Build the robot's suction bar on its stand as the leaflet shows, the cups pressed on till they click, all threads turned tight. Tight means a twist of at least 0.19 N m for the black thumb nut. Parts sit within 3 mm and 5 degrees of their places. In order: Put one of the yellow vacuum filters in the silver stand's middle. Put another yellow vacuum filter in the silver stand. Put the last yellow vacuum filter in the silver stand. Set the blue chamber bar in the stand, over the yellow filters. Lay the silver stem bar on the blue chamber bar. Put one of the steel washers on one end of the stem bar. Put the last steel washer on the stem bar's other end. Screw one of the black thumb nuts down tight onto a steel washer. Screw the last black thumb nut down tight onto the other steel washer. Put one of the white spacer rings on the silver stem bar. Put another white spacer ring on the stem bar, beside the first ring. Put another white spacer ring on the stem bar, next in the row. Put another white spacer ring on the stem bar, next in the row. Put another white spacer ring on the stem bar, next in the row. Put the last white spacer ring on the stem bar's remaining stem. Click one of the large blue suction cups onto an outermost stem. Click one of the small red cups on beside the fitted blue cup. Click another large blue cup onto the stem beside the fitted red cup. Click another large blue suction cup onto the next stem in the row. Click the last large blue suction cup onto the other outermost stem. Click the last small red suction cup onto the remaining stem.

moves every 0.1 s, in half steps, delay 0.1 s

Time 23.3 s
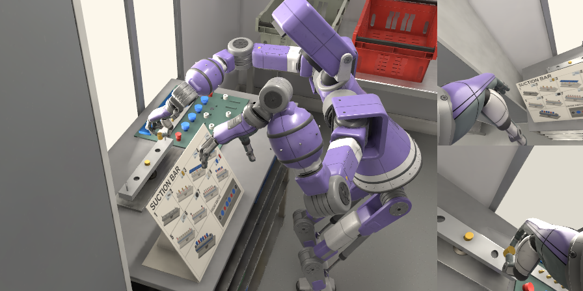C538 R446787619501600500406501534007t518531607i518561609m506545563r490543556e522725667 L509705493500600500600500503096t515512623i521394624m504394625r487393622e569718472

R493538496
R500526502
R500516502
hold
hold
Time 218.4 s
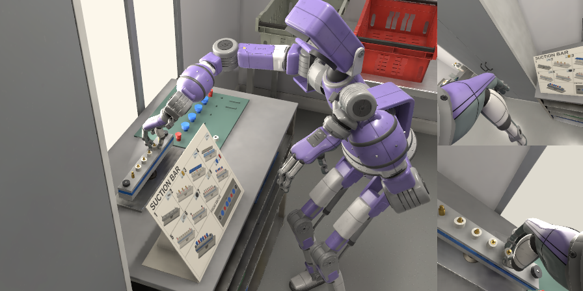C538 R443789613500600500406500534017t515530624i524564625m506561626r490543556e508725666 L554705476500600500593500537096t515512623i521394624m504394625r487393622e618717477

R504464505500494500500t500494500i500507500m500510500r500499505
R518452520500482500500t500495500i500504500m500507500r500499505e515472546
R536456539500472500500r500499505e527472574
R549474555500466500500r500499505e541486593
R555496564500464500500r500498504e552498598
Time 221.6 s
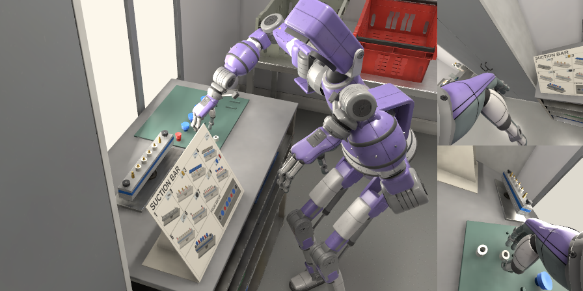C538 R487806660500600500417500444030t515524624i524570625m506569626r490540566e557724718 L554705476500600500593500538096t515512623i521394624m504394625r487393622e617718477

R500514500t500505500i500496500m500495500
Rt500504500i500496500m500496500
Rt500504500i500496500m500496500
Rt500504500i500496500m500496500
Rt500499500i500496500m500500501
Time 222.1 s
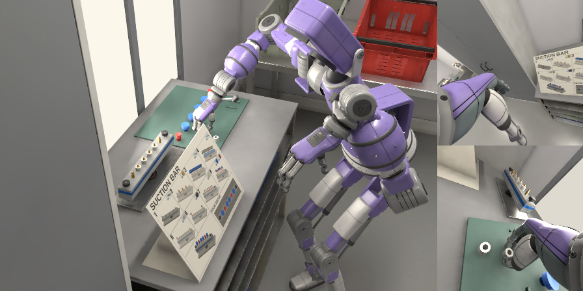C538 R487809660500600500417500444016t515531624i524563625m506562625r490540566e555724717 L554705476500600500593500537096t515512623i521394624m504394625r487393622e617718477

Rt500501500i499500500m500499500
Rt500506498i499499499m500498498r500500499
Rt501511497i499498499m500496498r500500497
R500496500t501508498m500497499
R500482500t501508498i500496499r500500497
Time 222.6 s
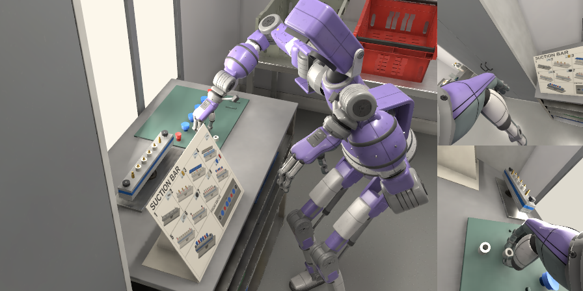C538 R487809660500600500417500444014t515533624i524562625m506561625r490540565e555724717 L554705476500600500593500537096t515512623i521394624m504394625r487393622e617718477

R497462501500502500500t500507498m500496499r500500497
R497442501500510500500
R496428495500518500500i499496499r500500497
R489424488500526500500
R477426480500532500500t500508498i499496499m499496498r500501497
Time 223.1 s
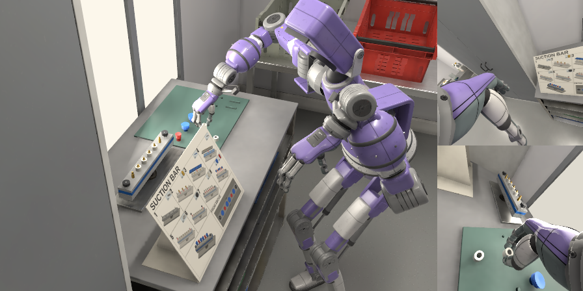C538 R486798660500600500413500450013t515533624i524562625m507561626r490541560e559723719 L554705476500600500593500537096t515512623i521394624m504394625r487393622e617718477

R464438468500534500500t501509498i499495499m499495498
R453448456500536500500t501510497i499495498r500501498
R446466448500534500500m500495498r500501499
R443478445500534500500t500510497e411490454
R442484443500534500500t500508498i499496499r499501499e407482444
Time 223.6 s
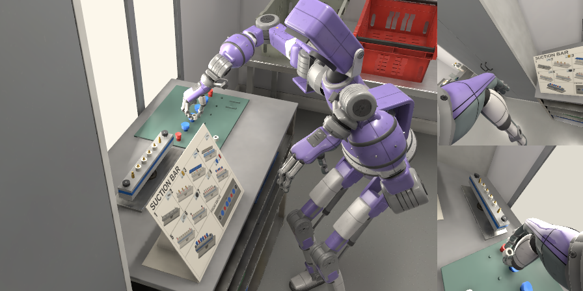C538 R477783650500600500402500479012t515534624i524561625m506561625r490542557e548723714 L554705476500600500593500538096t515512623i521394624m504394625r487393622e617718477

R441486445502534501500t500509497
R441488445502536501500
R442490443500534500500t500510497
R440490442500534500500
R442490443500534500500
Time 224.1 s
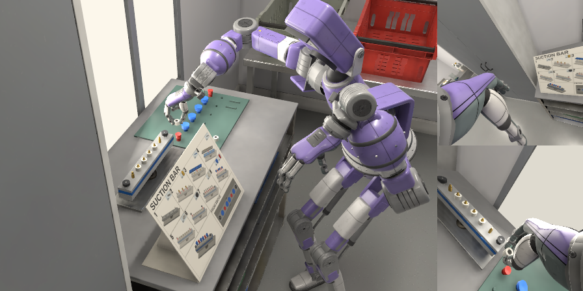C538 R461779635500600500401500511012t515534624i524562625m506561625r489543556e525719697 L554705476500600500593500538096t515512623i521394624m504394625r487393622e618718477

R443496445500530500500t500508498
R449504451502524501500t500509498
R466512468t500510497e474498449
R485518487
R497516498499500502500t499508497m500496498
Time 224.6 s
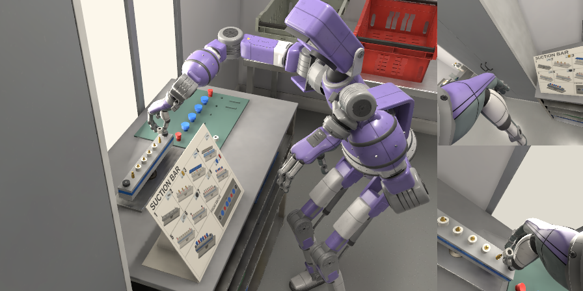C538 R447779622501600500406501534012t515534624i524561625m506560625r489543556e512719677 L554705476500600500593500538096t515512623i521394624m504394625r487393622e618717477

R500514500t499506498i499497499
hold
hold
Ri500497499m500497499
hold
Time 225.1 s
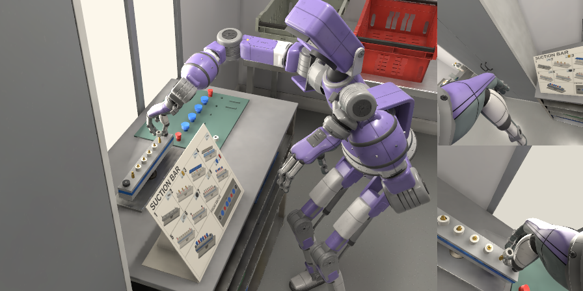C538 R447782622500600500406500534013t515533624i523561625m506561625r489543556e512720676 L554705476500600500593500538096t515512623i521394624m504394625r487393622e618717477

hold
hold
R498508499
R499518497
R501524498
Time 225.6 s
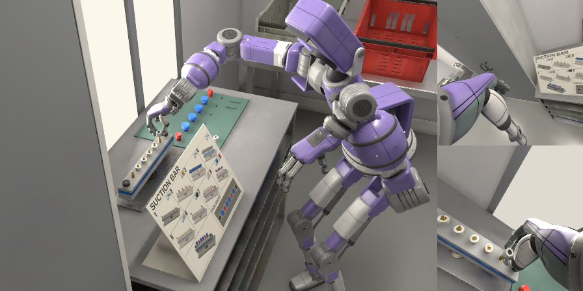C538 R446782622500600500406500534013t514533624i524561625m506561625r489543556e512720676 L554705476500600500593500537096t515512623i521394624m504394625r487393622e618717477

R500524500
R500524500
R500520500
R500514500
hold
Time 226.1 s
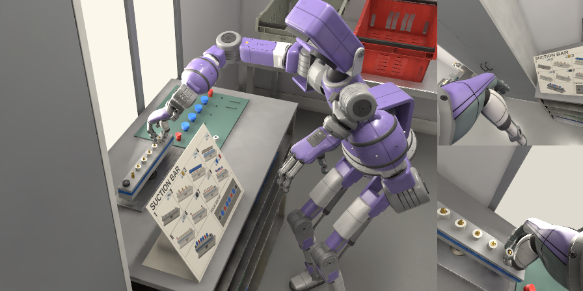C538 R447788622500600500406500534013t514533624i524561625m506561625r489543556e511723675 L554705476500600500593500537096t515512623i521394624m504394625r487393622e618717477

hold
hold
R500502500t500503499i500498499m500498499
Rt500499500i500499500m500499500
R500502500i500501500m500501500
Rt500499500i500502500m500502500
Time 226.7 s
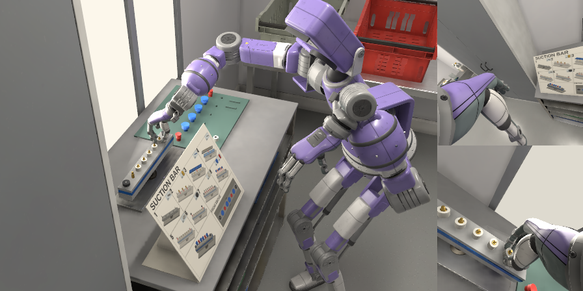C538 R447789622500600500406500534014t514532624i524561625m506561625r489543556e511723675 L554705476500600500593500537096t515512623i521394624m504394625r487393622e618717477

Rt500498500i500503500m500503500
R500496500t500497500i500503500m500503500
R500480500t500493500i500507500m500507500r500499504
R505460503r500499505
R522448517t501495500r501499505
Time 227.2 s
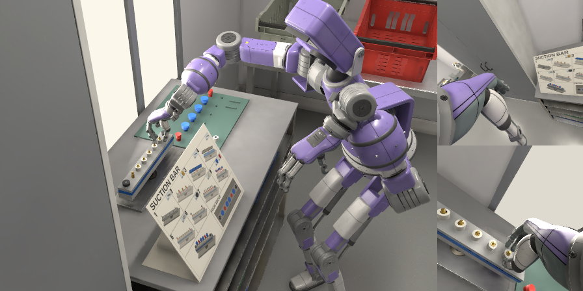C538 R447786622500600500406500534026t514527624i524568625m506567625r489542558e511723675 L554705476500600500593500537096t515512623i521394624m504394625r487393622e618717477

R540444534m500502500r501499505e526472551
R557458548i499500501r500499505e535476562
R562480552r500499504 Le493502500
R548502540
R528514524
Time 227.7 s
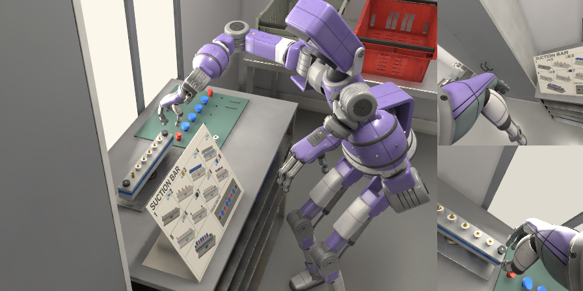C538 R459777632499600500406500534032t515523624i523570626m506570625r490540565e518718688 L554705476500600500593500537096t515512623i521394624m504394625r487393622e618717477

R509510508
hold
hold
hold
B502502500
B507509500
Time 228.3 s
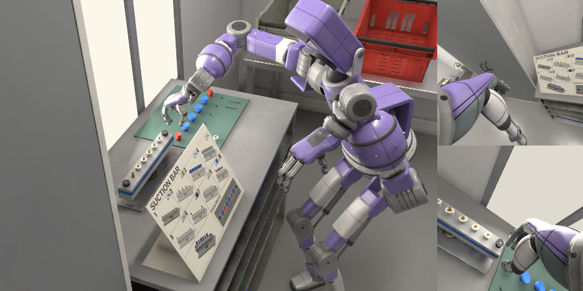C538 R461778634500600500406500534032t515523624i523570626m506571625r490540566e521719691 L554705476500600500593500537096t515512623i521394624m504394625r487393622e617718477

B514517501
B520524501
B522527502
B520526501
B515519501
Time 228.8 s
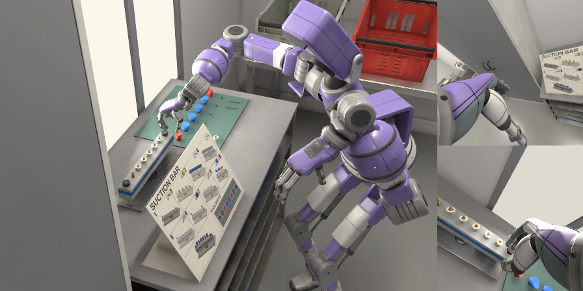C538 R457778622500600500406500534032t515523624i523570626m506571625r490540566e517719680 L551705464500600500593500538096t515512623i521394624m504394625r487393622e614718465

B508510500
hold
hold
hold
R501500498
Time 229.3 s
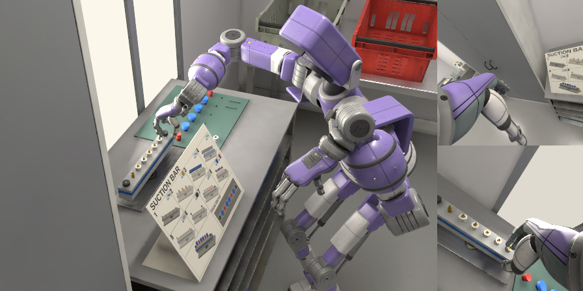C538 R455778615500600500406500534032t515523624i523570626m506571625r490540566e515719673 L549705458500600500593500538096t515512623i521394624m504394625r487393622e613718459

hold
hold
hold
R510502517500488500500
R518504534500476500500
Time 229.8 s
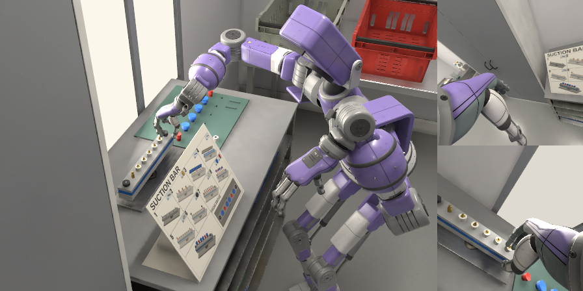C538 R455778615500600500406500534032t515523624i523570626m506571625r490540566e515719673 L549705458500600500593500538096t515512623i521394624m504394625r487393622e613718459

R525506549500470500500
R530508555500466500500
R533508554500464500500
R535508555500462500500
R535506551500464500500
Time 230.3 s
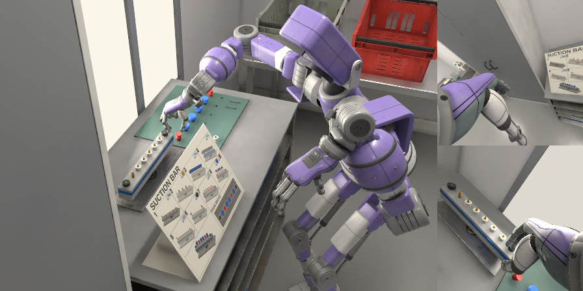C538 R462780627500600500400500507032t515523624i523570626m506571625r490540566e529721688 L549705458500600500593500538096t515512623i521394624m504394625r487393622e613718459

R538506550500466500500
R548508554500474500500
R558512557498484499500
R575514557e598510534
R589514551e606510529
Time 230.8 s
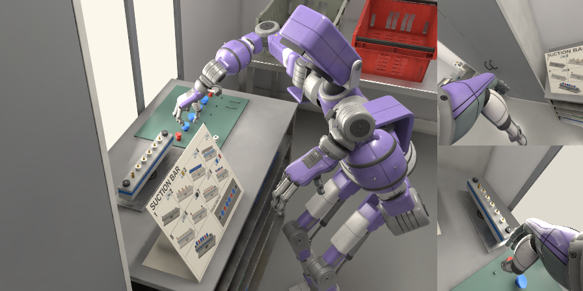C538 R474782642500600500402500480032t515523624i523570626m506571625r490540566e551723700 L549705458500600500593500538096t515512623i521394624m504394625r487393622e613718459

R595522541e609512521
R591534531
R570556521
R546568515
R522560508
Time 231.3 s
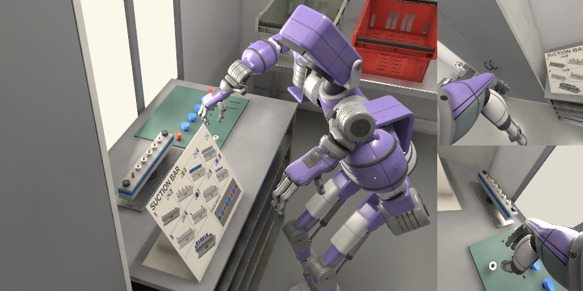C538 R497790652499600500402499480032t515523624i523570626m506571625r490540566e577725705 L549705458500600500593500538096t515512623i521394624m504394625r487393622e613718459

R506540502e494514501
R500522500
R500512500
hold
hold
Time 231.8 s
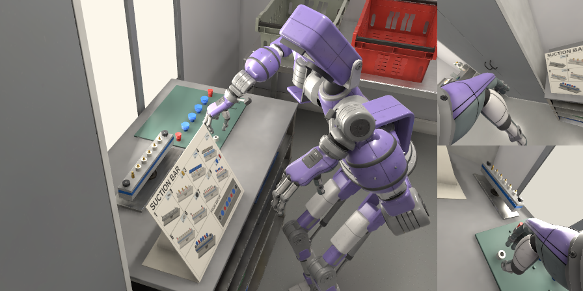C538 R500800653500600500402500480032t515523624i523570626m506571625r490540566e577726705 L549705458500600500593500538096t515512623i521394624m504394625r487393622e613718459

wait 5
R501500503
hold
hold
hold
R495512497
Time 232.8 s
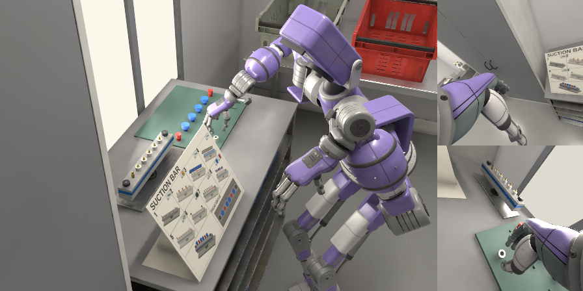C538 R500800653500600500402500480032t515523624i523570626m506571625r490540566e578726705 L549705458500600500593500538096t515512623i521394624m504394625r487393622e613718459

R492524494
R491528496
R493528495t500502500i500496500m500497500
R497526498t500504500i500494500m500495500
R500524500t500504500i500493500m500495500
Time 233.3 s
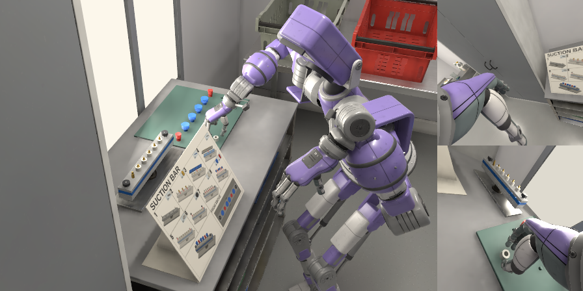C538 R498807652500600500402500480029t515524624i523568626m506569625r490540566e573727704 L549705458500600500593500538096t515512623i521394624m504394625r487393622e613718459

Rt500504501i500493500m500495500
R500504500t500503501i500493500m500495500
Rt500504500i500493500m500495500
Rt500507500m500495500
Rt500502499i500499499m500495500
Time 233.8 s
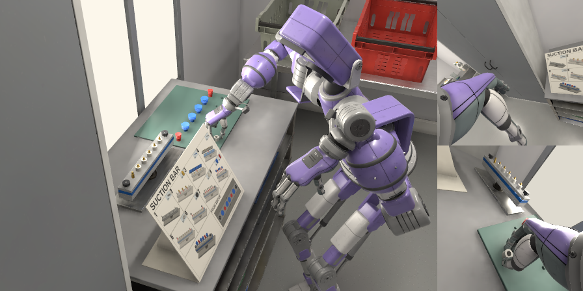C538 R498809652500600500402500480016t515529625i524559627m506561625r490540566e571728704 L549705458500600500593500538096t515512623i521394624m504394625r487393622e613718459

Rm500495500
Rm500494500
Rt500508499i499494499m500499499
R500498500t501513497i499492498m500498497r500500498
R500482500i499494499m500499498r500500497
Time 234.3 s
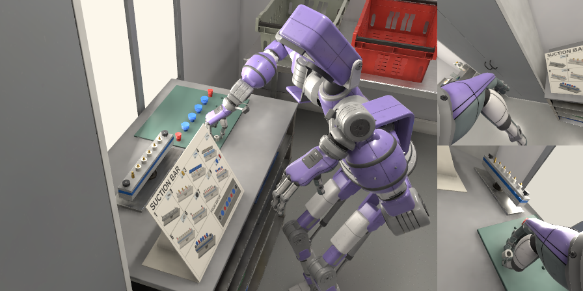C538 R498809652500600500402500480014t515529625i524558626m506557626r490540566e571728704 L549705458500600500593500538096t515512623i521394624m504394625r487393622e613718459

R500460500i499493498m500497498
R497436498r500500497
R492418494i498492497m500495498r500500497
R476412481t501511497
R457418468t501512497i498492497m500494498r500500497
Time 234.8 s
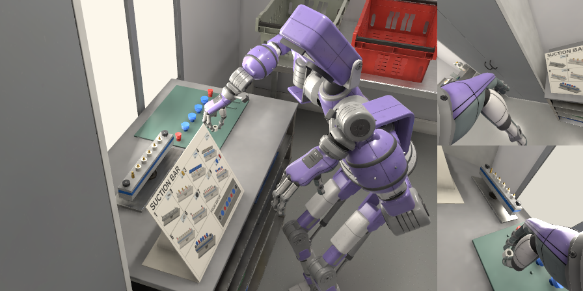C538 R497794651500600500402500480012t515531624i524558626m506558625r490540561e575725705 L549705458500600500593500538096t515512623i521394624m504394625r487393622e613718459

R435438453t501514496
R424462445r500501497
R415478439
R414486438m499494497
R418490436r500501499
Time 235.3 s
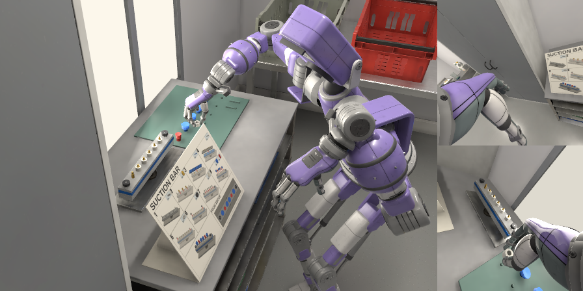C538 R478782638501600500402501480011t515531624i525557626m506558625r490541557e554723701 L549705458500600500593500538096t515512623i521394624m504394625r487393622e613718459

R420492433
R424492431
R426490427501502503500e414488438
R427490423501512503500e413484426
R431488421501524503500
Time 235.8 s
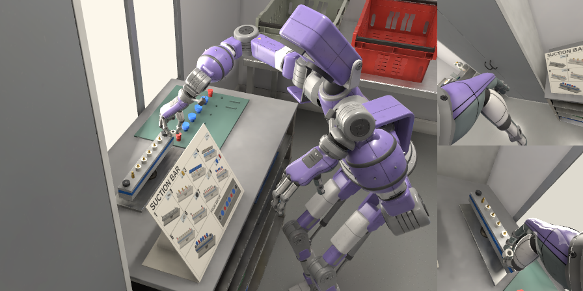C538 R457780619500600500402500481011t515531624i525557626m505558625r490542556e528721687 L549705458500600500593500538096t515512623i521394624m504394625r487393622e613718459

R438490416500530500500
R441490413500534500500
R445492411501534503500
R449492409501532503500e445494382
R451492408502534501500e457490376
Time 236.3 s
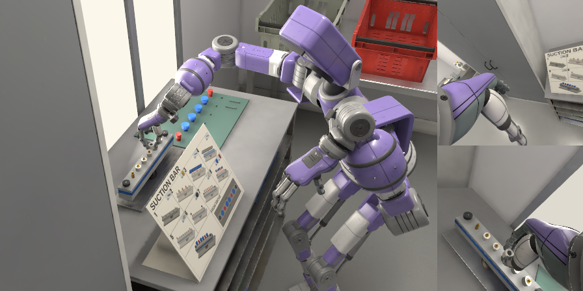C538 R441777596500600500400500510011t515531624i525557626m505558625r490542556e507719661 L549705458500600500593500538096t515512623i521394624m504394625r487393622e612718459

R451492408501532503500
R454498415501528503500
R461508430502522501500
R476516454
R491522482499504502500
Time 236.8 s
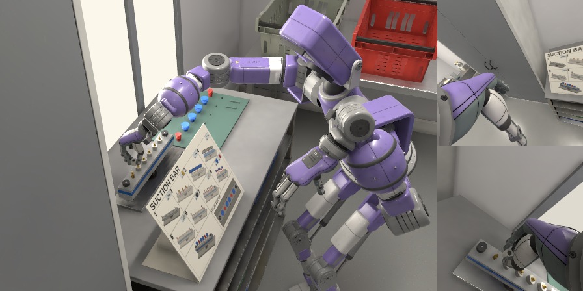C538 R429777574501600500406501534011t515531624i525557626m505558625r490542556e499719627 L549705458500600500593500538096t515512623i521394624m504394625r487393622e613718459

R497520498
R497512501
hold
hold
hold
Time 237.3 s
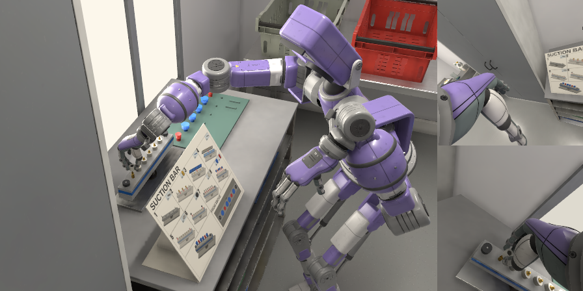C538 R429780572500600500406500535011t515531624i525557626m505558625r490542556e499722623 L549705458500600500593500538096t515512623i521394624m504394625r487393622e613718459

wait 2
R498508499
R497514501
R497520501
R499520502
R500520500
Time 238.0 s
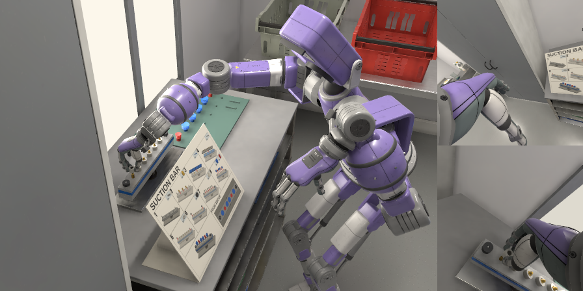C538 R428783573500600500406500535011t515531624i525557626m505558625r490542556e500723622 L549705458500600500593500538096t515512623i521394624m504394625r487393622e613718459

R500522500
R500522500
R500520500
R500512500
hold
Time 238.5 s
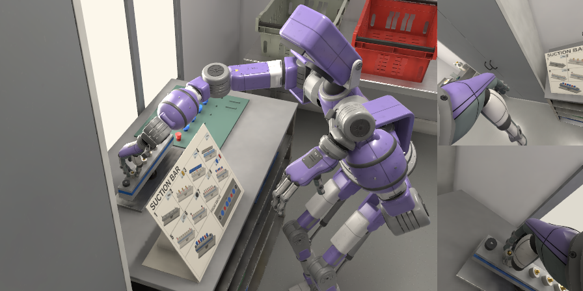C538 R428788573500600500406500535011t515531624i525557626m505558625r490542556e500726622 L549705458500600500593500538096t515512623i521394624m504394625r487393622e613718459

hold
R500502500t501510498i498493498m500495498r500501500
Rt500503499i499498499m500498499
R500502500t500499500i500501500m500501500r500499500
Ri500501500m500502500r500499500
Rt500499500i500502500m500502500
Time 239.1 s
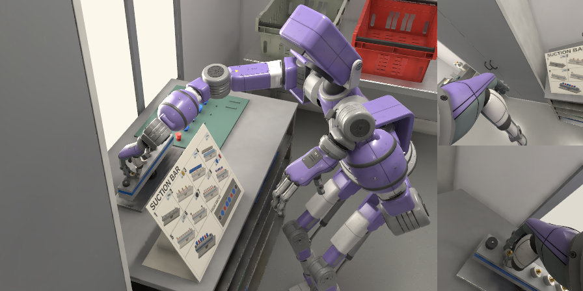C538 R428789573500600500406500535013t515530625i524558626m505558625r490543556e500727622 L549705458500600500593500538096t515512623i521394624m504394625r487393622e613718459

R500496500t500498500i500502500m500502500
R500480500t500495500i500507500m500507500r500500501e499482502
R503462507t500492500i500511500m500511500r500499505
R512452528t500495500i499509499m501509500r500499505
R523456555t500502500i499501499m501501500r500499506
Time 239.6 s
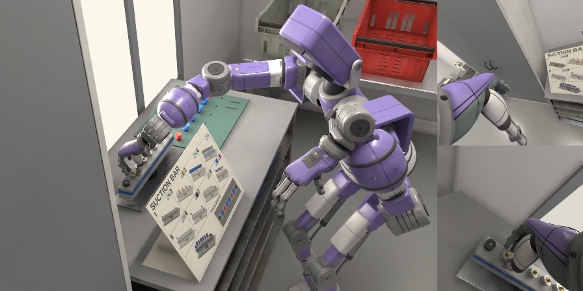C538 R428785573500600500406500535026t515525625i525566626m505566625r490542558e500724623 L549705458500600500593500538096t515512623i521394624m504394625r487393622e613718459

R532470580t500499500i499503500m501503500r500499505
R539492595501498498500t500493500i500508500m500508500
R542504602m500508500r500500502e525490612
R541510599r500500501e531496604
R541510599e537500598
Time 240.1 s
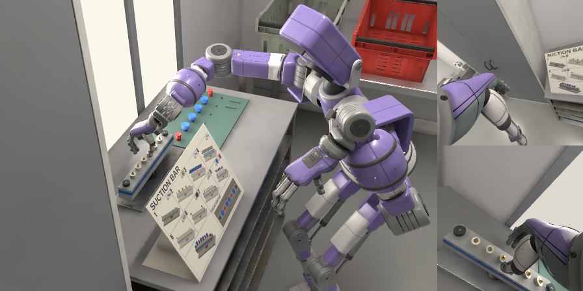C538 R437779594499600500406499534043t515518625i524576625m506576625r490540565e502719648 L549705458500600500593500538096t515512623i521394624m504394625r487393622e613718459

R543510600e543500593
R543508600
R543508600500498500500
R541508599
R540508598
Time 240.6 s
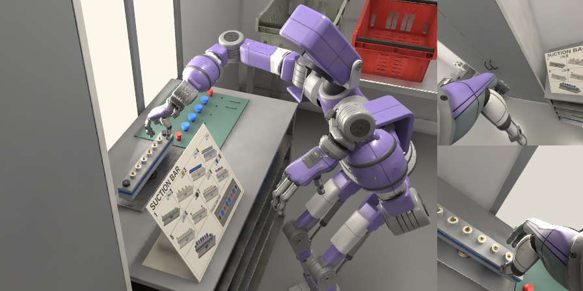C538 R449782621499600500406499533046t514516625i524577625m506577625r490540566e515720674 L549705458500600500593500538096t515512623i521394624m504394625r487393622e613718459

R541510599
R541510599
R542508597
R541508599
R541514596
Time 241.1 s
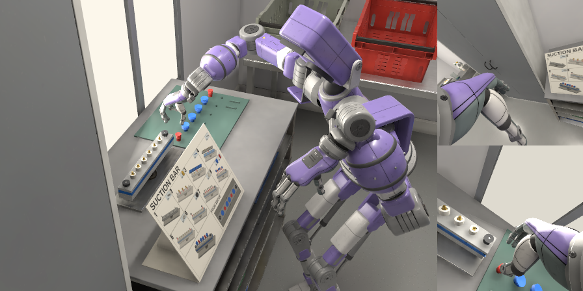C538 R460784647499600500406499533046t514516625i524577625m506577625r490540566e536722693 L549705458500600500593500538096t515512623i521394624m504394625r487393622e613718459

R539526592
R531546572501498498500
R520560548e529508510
R509552523500500500500
R503536509
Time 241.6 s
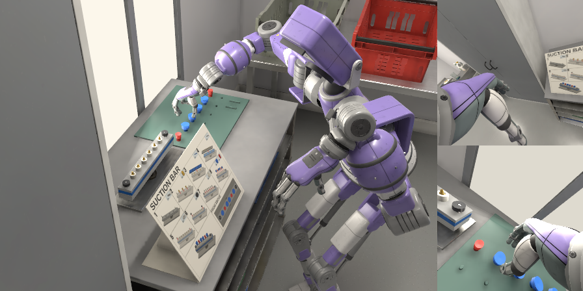C538 R469793668500600500405500532046t514516625i524577625m506577625r490540566e552723700 L549705458500600500593500538096t515512623i521394624m504394625r487393622e612718459

R500522500
R501514498
R500506500
hold
hold
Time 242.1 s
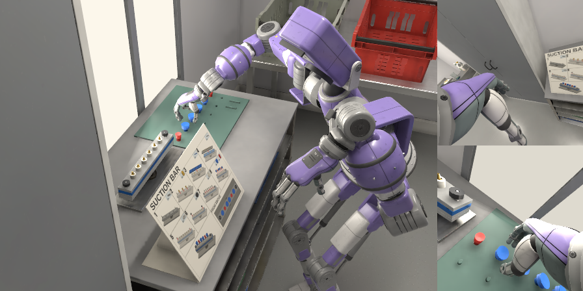C538 R469799669500600500405500532046t514516625i524577625m506577625r490540566e552724700 L549705458500600500593500538096t515512623i521394624m504394625r487393622e612718459

hold
hold
R492512497
R486526493t501505500i500497500m500497500
R489534495t501507500i500495500m500495500
R497532498t500507500i500495500m500495500
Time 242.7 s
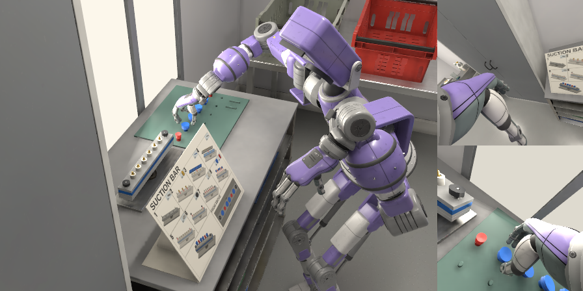C538 R467803668500600500405500532042t515519625i524576625m506576625r490540566e549724699 L549705458500600500593500538096t515512623i521394624m504394625r487393622e612718459

R500518500t500505500i500495500m500495500
Rt500505500i500495500m500495500
Rt500505500i500495500m500495500
Rt500505500i500495500m500495500
Rt500502500i500499500m500499500
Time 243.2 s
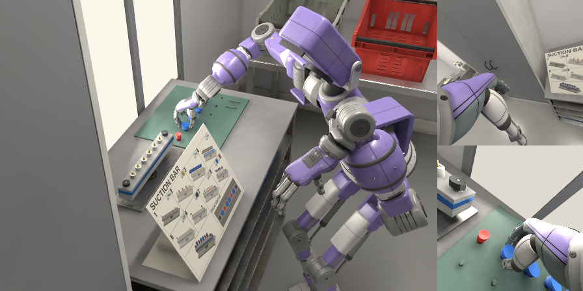C538 R467806668500600500405500532028t515526625i524569625m506568626r490540566e547725698 L549705458500600500593500538096t515512623i521394624m504394625r487393622e612718459

Rt501510497i499496499m500496498r500500499
Rt502519494i499493498m499493497r500500497
Rt502524492i498489497m499489496
Rr500500497
Ri499487497m500489496r500500497
